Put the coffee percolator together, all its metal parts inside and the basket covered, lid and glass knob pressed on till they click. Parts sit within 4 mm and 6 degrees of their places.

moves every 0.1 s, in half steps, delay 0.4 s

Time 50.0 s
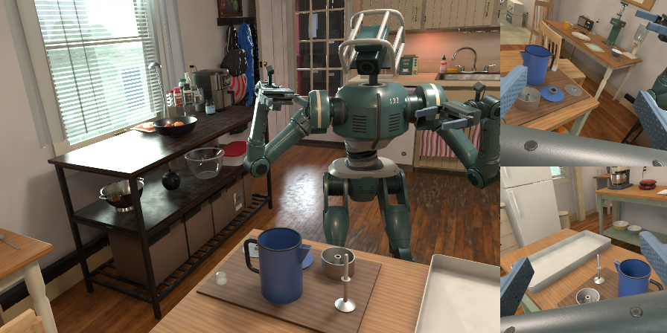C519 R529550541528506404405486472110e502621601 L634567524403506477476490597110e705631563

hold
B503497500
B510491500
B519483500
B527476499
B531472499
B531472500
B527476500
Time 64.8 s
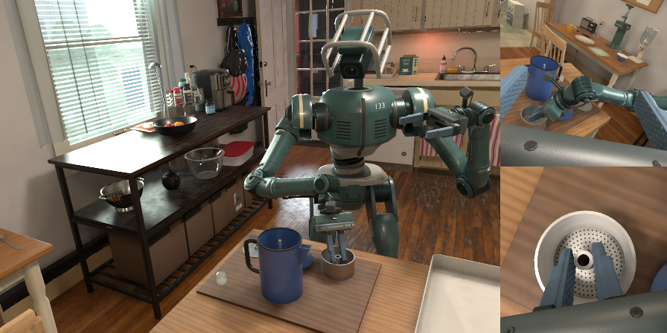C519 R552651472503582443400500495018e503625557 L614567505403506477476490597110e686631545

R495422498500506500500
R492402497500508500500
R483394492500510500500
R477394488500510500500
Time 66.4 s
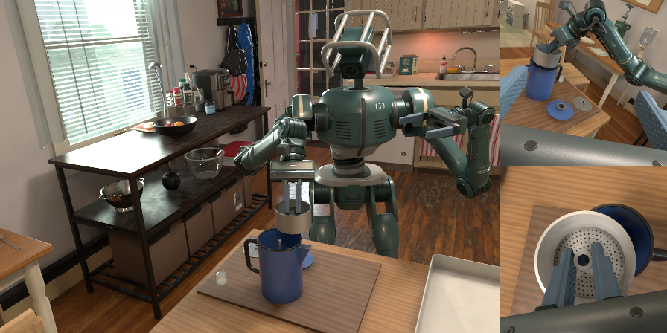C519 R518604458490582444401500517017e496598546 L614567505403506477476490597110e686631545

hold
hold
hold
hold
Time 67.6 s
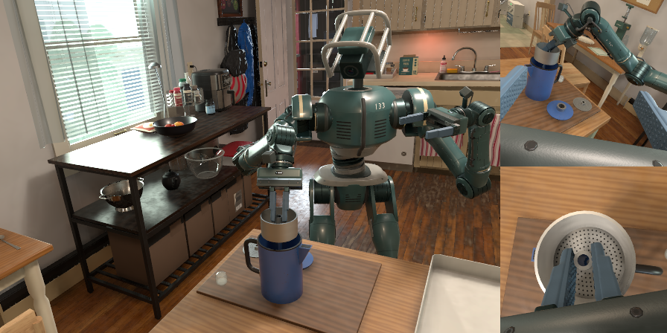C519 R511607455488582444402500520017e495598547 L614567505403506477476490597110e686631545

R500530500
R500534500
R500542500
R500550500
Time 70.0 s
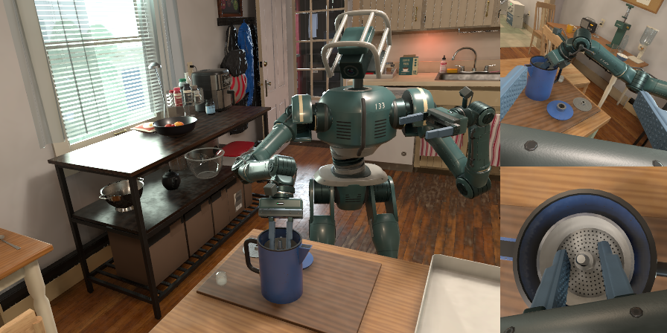C519 R511626455489582444402501521030e494607552 L614567505403506477476490597110e686631545

R471474581502508499500
R469512595504508498500
R468540598502510499500
R469558595502510499500
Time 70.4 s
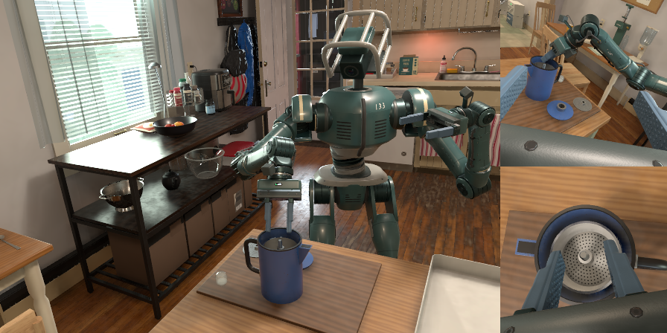C519 R510614459488582444402501522046e493603551 L614567505403506477476490597110e686631544

R473570589504510498500
R474578584504512498500
R476584577504512498500
R478586572504510498500
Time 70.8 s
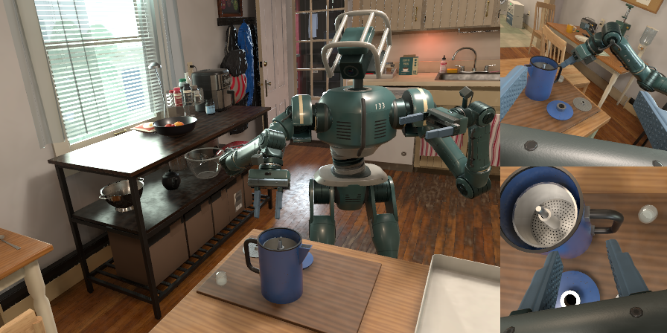C519 R504616479485582445404501528046e482605565 L614567505403506477476490597110e686631544

R481582559504510498500
R486576546504510500500
R490562531503508501500
R495544518502506499500
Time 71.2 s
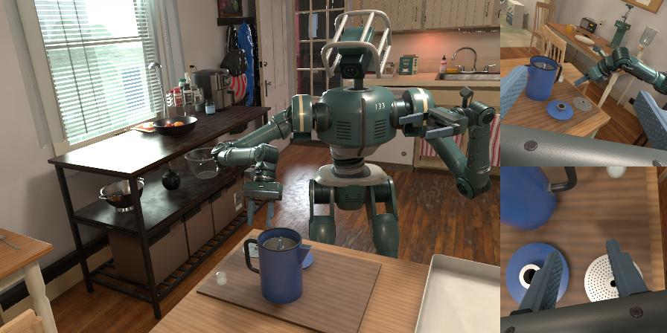C519 R498633496481583448407501536046e473605586 L614567505403506477476490597110e686631544

R497522508
R499508503
hold
hold
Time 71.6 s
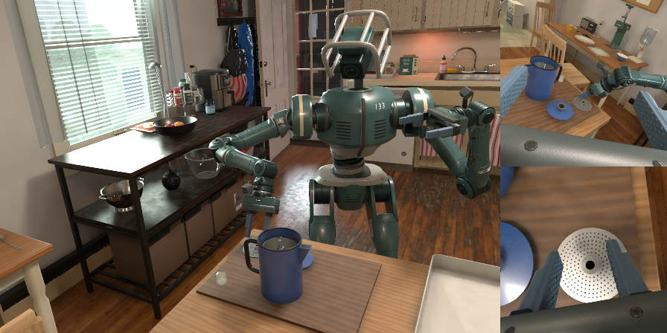C519 R496648505478584451409500542046e470602596 L614567505403506477476490597110e686631544

R503516501
R505530502500500500487
R503532503
R500522500
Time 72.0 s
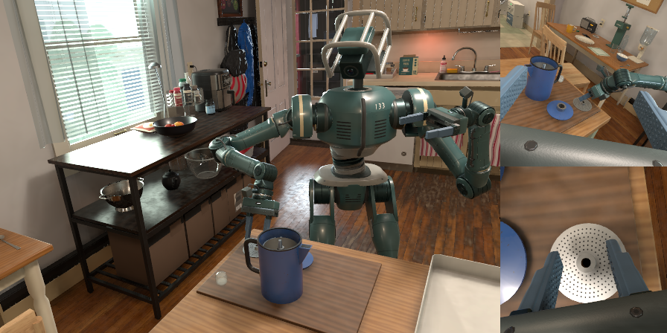C519 R495650506478585451409500542046e470602597 L614567505403506477476490597110e686631544

R500512500
hold
hold
R500500500500500500467
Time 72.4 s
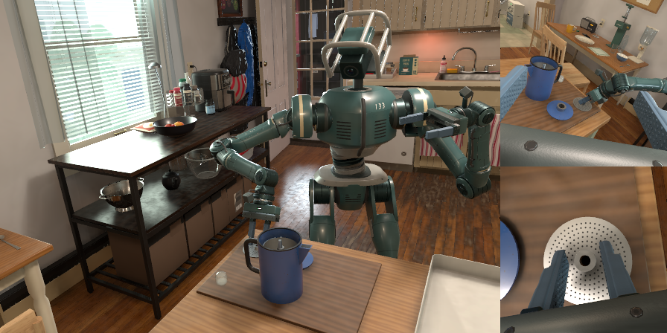C519 R496655506478585452409500542033e471604597 L614567505403506477476490597110e686631544

hold
hold
hold
hold
hold
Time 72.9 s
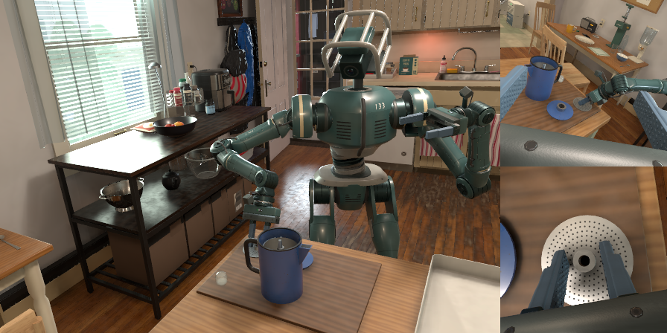C519 R496656506478585452409500542029e471605598 L614567505403506477476490597110e686631544

R500496500
R502480499500498500500
R501456497500496500500
R502430490500494500500
R504412480500494500500
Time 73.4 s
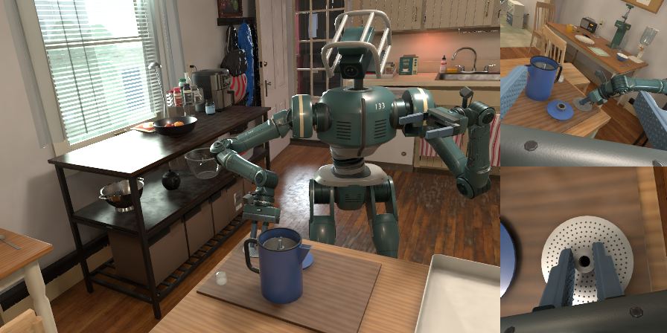C519 R496656506478585452409500542020e471605598 L614567505403506477476490597110e686631544

R507406473500494500500
R512406464501492502500
R513410452501492502500
R516416444500492500500
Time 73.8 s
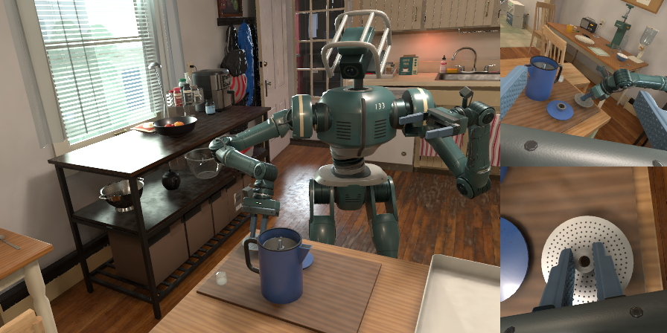C519 R496648505479585451408500540020e470602597 L614567505403506477476490597110e686631544

R519424436498492501500
R521430429498492501500
R523442419498492501500
R527456413498492501500
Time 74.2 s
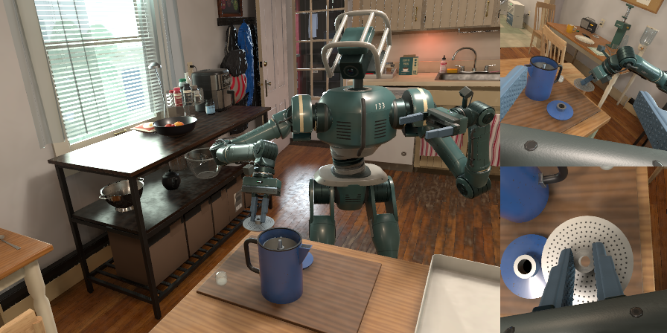C519 R499627498481585450406500535020e472603586 L614567505403506477476490597110e686631544

R528474408498492501500
R528490408500494500500
R526506416498494501500
R521518429498494501500
